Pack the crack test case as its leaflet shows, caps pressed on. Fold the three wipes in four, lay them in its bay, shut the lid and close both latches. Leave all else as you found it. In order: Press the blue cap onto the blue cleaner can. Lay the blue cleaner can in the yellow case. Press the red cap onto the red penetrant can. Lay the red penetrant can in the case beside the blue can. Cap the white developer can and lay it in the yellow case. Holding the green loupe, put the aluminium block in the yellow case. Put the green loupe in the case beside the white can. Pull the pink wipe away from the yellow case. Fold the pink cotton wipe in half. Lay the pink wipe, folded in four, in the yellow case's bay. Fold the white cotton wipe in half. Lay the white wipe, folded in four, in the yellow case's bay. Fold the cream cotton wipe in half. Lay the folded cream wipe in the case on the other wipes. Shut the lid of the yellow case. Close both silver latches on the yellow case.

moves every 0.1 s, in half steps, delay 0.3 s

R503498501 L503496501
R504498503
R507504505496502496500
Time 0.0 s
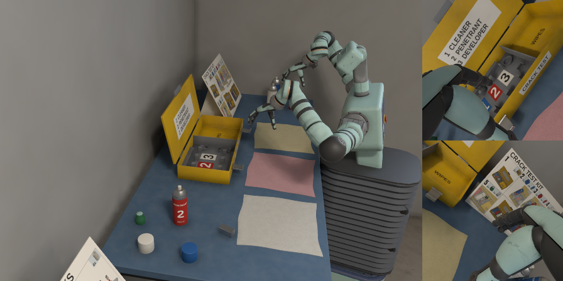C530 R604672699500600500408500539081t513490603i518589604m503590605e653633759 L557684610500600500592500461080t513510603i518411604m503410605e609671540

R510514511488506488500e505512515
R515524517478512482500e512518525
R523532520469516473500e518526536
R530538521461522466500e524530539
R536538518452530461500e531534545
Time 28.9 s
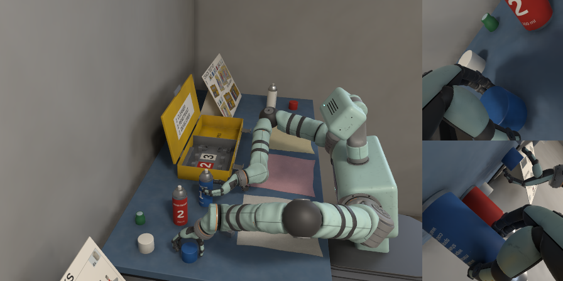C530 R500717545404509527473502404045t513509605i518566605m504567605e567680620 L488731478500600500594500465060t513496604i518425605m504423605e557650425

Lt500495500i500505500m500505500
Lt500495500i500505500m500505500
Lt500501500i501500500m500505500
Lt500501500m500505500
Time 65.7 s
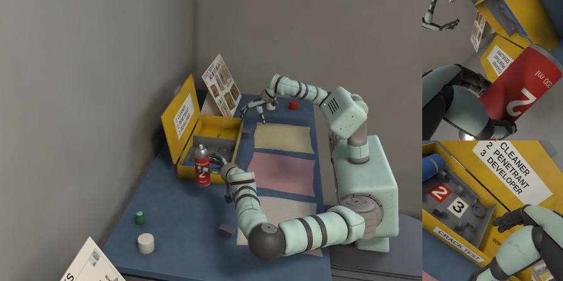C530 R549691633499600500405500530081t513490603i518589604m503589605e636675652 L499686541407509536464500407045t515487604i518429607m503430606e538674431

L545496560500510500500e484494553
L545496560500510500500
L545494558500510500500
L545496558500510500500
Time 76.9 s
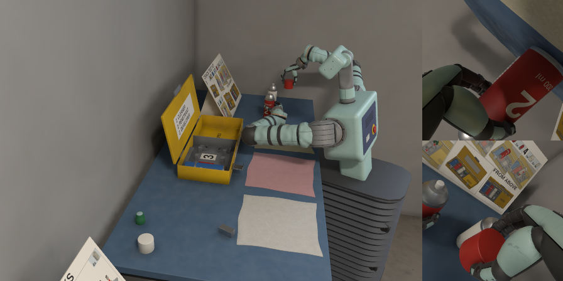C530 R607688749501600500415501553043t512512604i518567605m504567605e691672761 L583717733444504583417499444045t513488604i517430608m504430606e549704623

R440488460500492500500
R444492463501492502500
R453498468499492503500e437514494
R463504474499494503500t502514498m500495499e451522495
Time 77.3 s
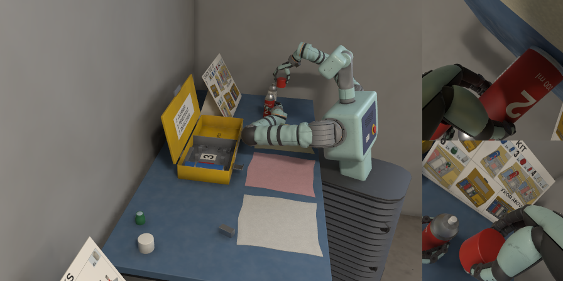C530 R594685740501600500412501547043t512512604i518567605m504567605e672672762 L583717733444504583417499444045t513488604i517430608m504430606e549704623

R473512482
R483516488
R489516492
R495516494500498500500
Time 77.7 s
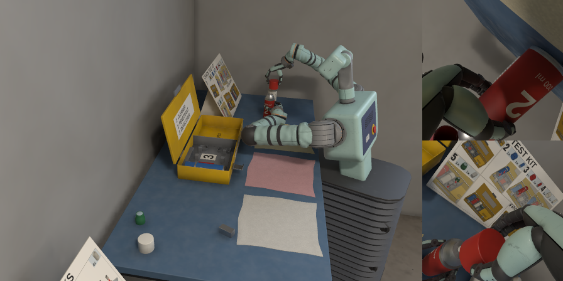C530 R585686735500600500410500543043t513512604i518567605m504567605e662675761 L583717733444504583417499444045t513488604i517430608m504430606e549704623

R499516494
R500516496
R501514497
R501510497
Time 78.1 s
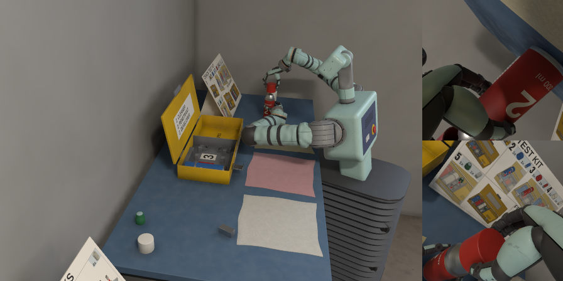C530 R583691734500600500409500542043t513511604i518567605m504567605e661678761 L583717733444504583417499444045t513488604i517430608m504430606e549704623

R501508497
R501504497
R501500497
Lt501471492i501510499m500521493
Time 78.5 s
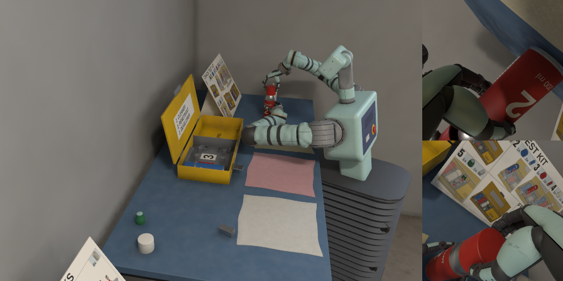C530 R583694734500600500409500542044t513511604i518567605m504568605e661680762 L583717733444504583417499444045t513488604i517430608m504430606e549704623

hold
hold
hold
R501498497
hold
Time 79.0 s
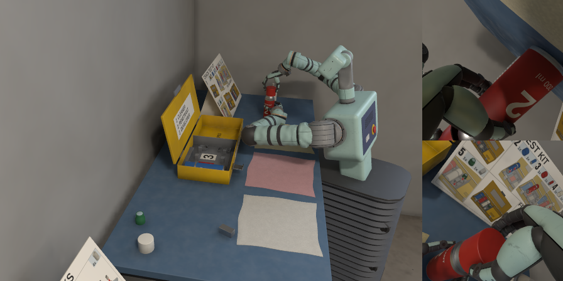C530 R583694734500600500409500542045t513510604i518567605m504568605e661680762 L583717733444504583417499444045t513488604i518430607m503431605e549704623

R498500496
R498502496
R500504496
R500504496
R498504496
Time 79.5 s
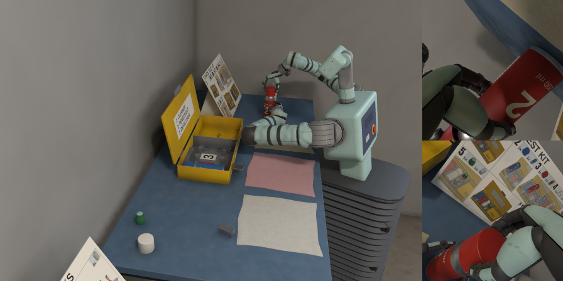C530 R583695734500600500409500542045t513510604i518567605m504568605e661680762 L583717733444504583417499444045t513488604i518430607m503431605e549704623

R498504496
R501504497
R501502497
R501502497
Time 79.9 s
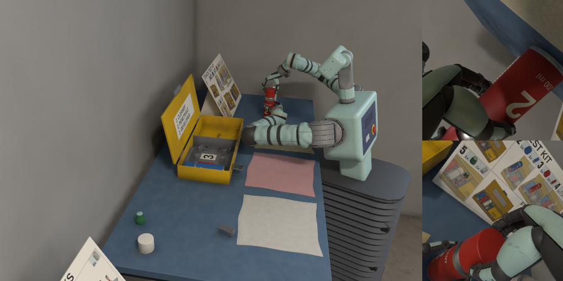C530 R582697734500600500409500542045t513510604i518567605m504568605e661681762 L583717733444504583417499444045t513488604i518430607m503431605e549704623

R501504497
R501504497
R501502497
R501502497
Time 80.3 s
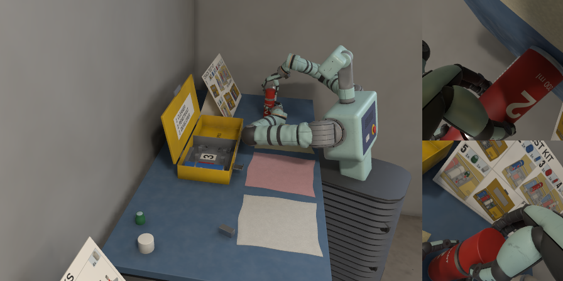C530 R582698734500600500409500542045t513510604i518567605m504568605e661682762 L583717733444504583417499444045t513488604i518430607m503431605e549704623

R501504497
R501506497
R501508497
hold
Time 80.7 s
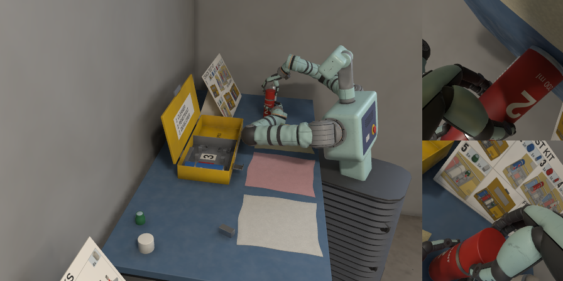C530 R582699734500600500409500542045t513510604i518567605m504568605e662683762 L583717733444504583417499444045t513488604i518430607m503431605e549704623

hold
Rt499515498
hold
hold
hold
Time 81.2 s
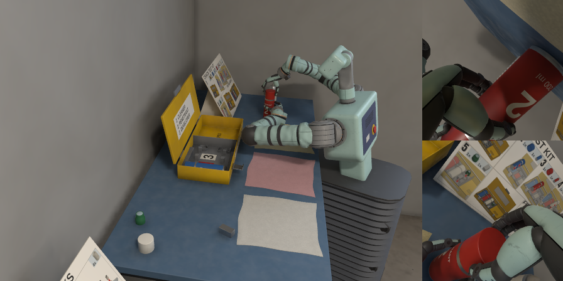C530 R582699734500600500410500543045t513510604i518567605m504568605e662683762 L583717733444504583417499444045t513488604i518430607m503431605e549704623

R501504497
R501500497
R501498497
R501494497
R501492497
R501492497
R501492497
hold
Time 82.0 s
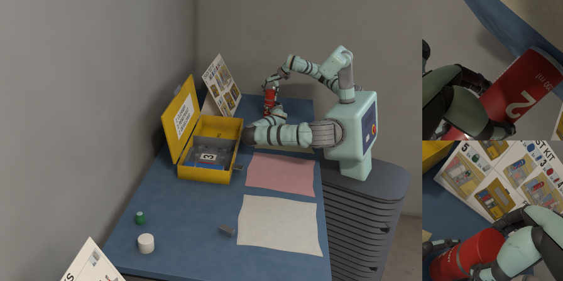C530 R582699734500600500409500542045t513510604i518568605m503568605e662683762 L583717734444504583417499444045t513488604i518430607m503431605e549704623

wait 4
R501496497
hold
hold
hold
Rt500509499i500495499m500497499
Rt500502500i500499500m500499500
Rt500499500i500501500m500501500
Rt500498500i500501500m500501500
Rt500498500i500502500m500502500
Rt500498500i500503500m500503500
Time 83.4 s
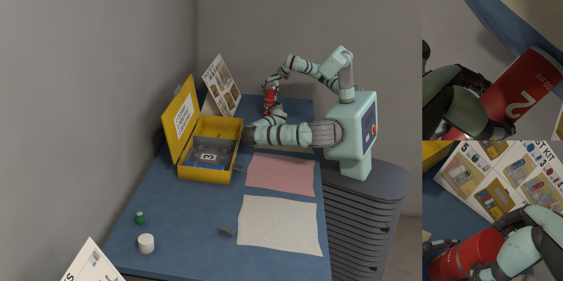C530 R582699734500600500409500542048t513508604i518569605m503569605e662682762 L583717733444504583417499444045t513488604i518430607m503431605e549704623

Rt500493500i500507500m500507500
Rt500489500i500512500m500512500
Rt500485499i500512500m500516500
Rt500487499i500510500m500514500
Ri500507499
Ri500505499
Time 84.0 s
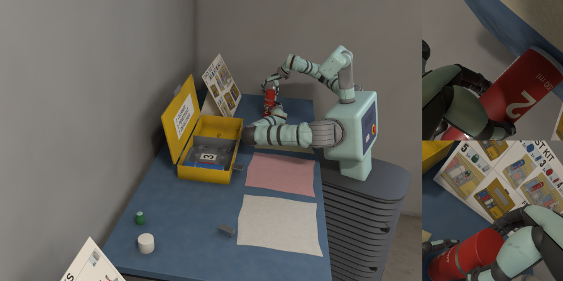C530 R582698734500600500409500542066t513500605i518579606m503579606e662682762 L583717733444504583417499444045t513488604i518430607m503431605e549704623

hold
hold
hold
hold
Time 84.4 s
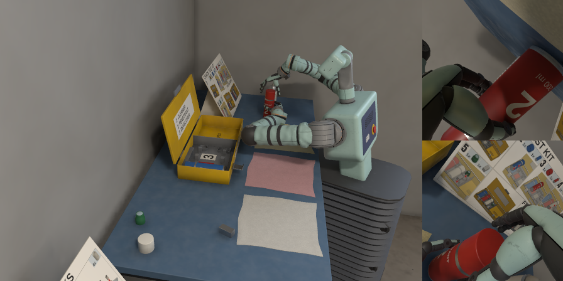C530 R582698734500600500409500542081t513490603i518589604m503590606e662682762 L583717733444504583417499444045t513488604i518430607m503431605e549704623

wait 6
R501494497
R501488497
R502478499503500501500
R503466501503498501500
R505456502505496502500
R507450505511494504500
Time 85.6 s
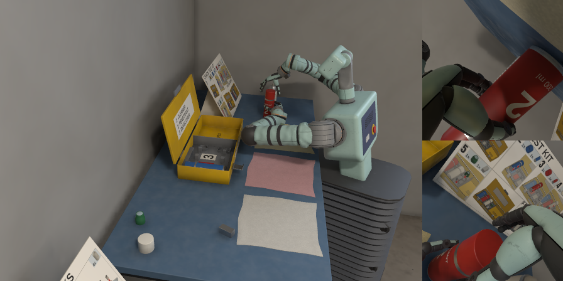C530 R582696734500600500409500542081t513490603i518589604m503590606e661681762 L583717733444504583417499444045t513488604i518430607m503431605e549704623

R508450512515490504500
R511458517518486505500
R514468520521484505500
R516476523523484506500e515516504 Lt501470492i499509500
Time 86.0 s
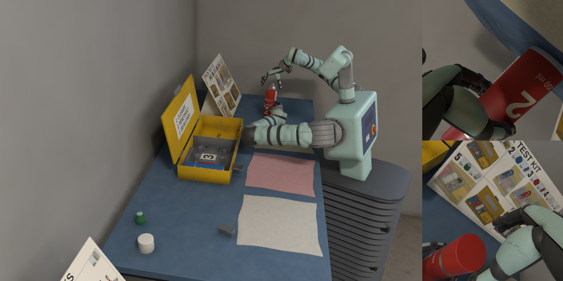C530 R584687736498600508407495538081t513490603i518589604m503590606e662676761 L583717733444504583417499444045t513488604i518430607m503431605e549704623

R517480525526482507500 L501494497
R516482523528482506500 L500488496
R515484522528482506500 L499478494
R516488519526482507500 L497464490499500498500
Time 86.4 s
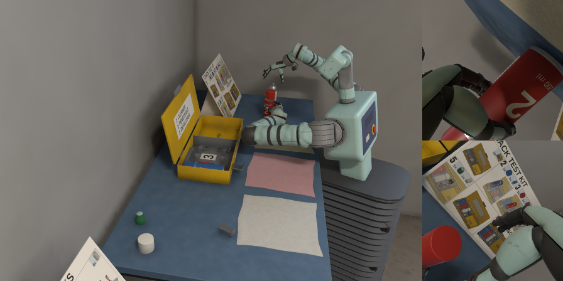C530 R587681742491597524404485523081t513490603i518589604m503590606e667678762 L583717733444504583417499444045t513488604i517430607m503431605e549704623

R517492516525482505500 L494450483498498496500
R516494514526482507500 L488440475498498496500
R514498511526482507500 L480440465496496493500
R514502506528482506500e520542499 L473444455493494490500
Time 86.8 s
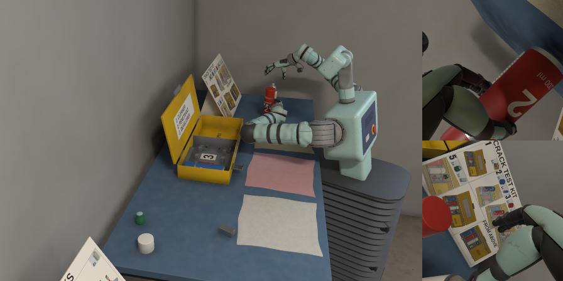C530 R590679748482589541403477506081t513490603i518589604m503590606e673682763 L582710732444506582417499444045t514488604i517430607m503431605e547698622

R513506505528482506500 L464452446491492487500t498470492i500510500m501520494
R513506505525482505500 L459460440490492485500e477442440
R515508504525482505500 L457466436490492485500
R515508504526482507500 L454468434488490484500
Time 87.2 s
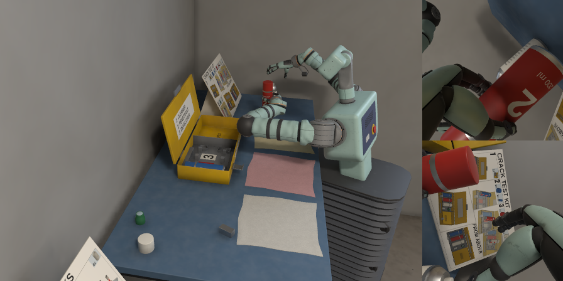C530 R592679751470578555405473487081t513490603i518589604m503590606e679690763 L576699722441514580420502440045t514488604i517430607m503431605e541686614

R513508503526482507500 L452470430487490482500
R513508505528482506500 L452472430487490482500
R513508505528482506500 L450474431487490482500
R513508505526482507500 L451478433487490482500
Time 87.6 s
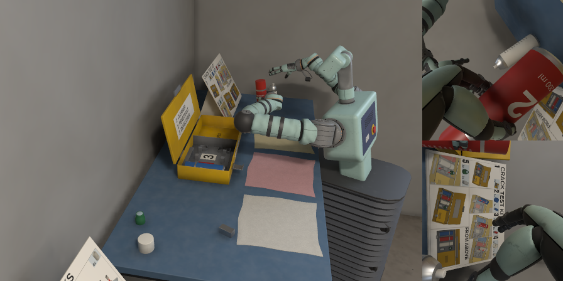C530 R595681753457565563410472468081t513490603i518589604m503590606e686701761 L566694708439529574424506435045t513488604i517430608m503431605e538674598

R514508506525482505500e518558478 L452484430486488480500
R514510506527482505500 L450488431485488478500
R513510505528482506500 L450494431485488478500
R514508506526482507500 L449498429482486478500e534452438
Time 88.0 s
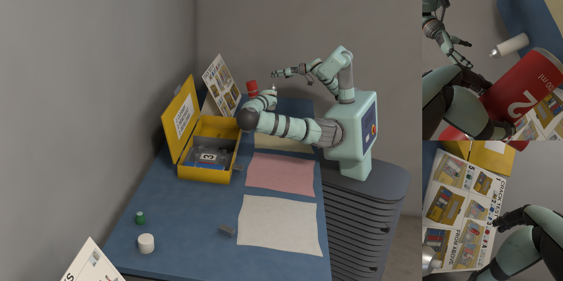C530 R597683755445549568417476450081t513490603i518589604m503590606e691713757 L555690693438544565431509429045t513488604i517430608m503431605e541663580

R515508508526482507500 L449500429482486478500e537454444
R515508508526482507500 L450502431482486478500
R514508506526482507500 L448504432481486476500
R512508507528482506500 L447504430483486475500
